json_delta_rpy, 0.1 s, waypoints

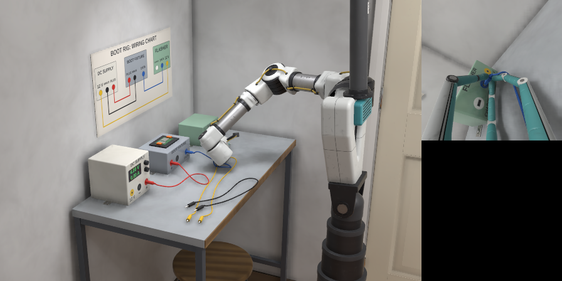R 680 -439 36, 46 -88 -11, -8 9 -99, 3, tips 0 -14 198, 4 2 199, -4 2 199. Base. Camera -355 1669 914, 42 -83 -36, -89 -45 -1

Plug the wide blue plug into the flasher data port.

{"arm": {"position": {"x": 4.6, "y": 0.5, "z": -0.3}, "rotation": {"roll": 0.0, "pitch": 0.0, "yaw": 0.1}, "grip": 0.05, "thumb": {"thumb_x": 0.0, "thumb_y": 10.5, "thumb_z": -3.3}, "index": {"index_x": -15.3, "index_y": -9.0, "index_z": -7.1}, "middle": {"middle_x": 17.1, "middle_y": -10.0, "middle_z": -8.1}}, "base": {"forward": 0.1, "left": 0.0, "turn_left": 0.0}}
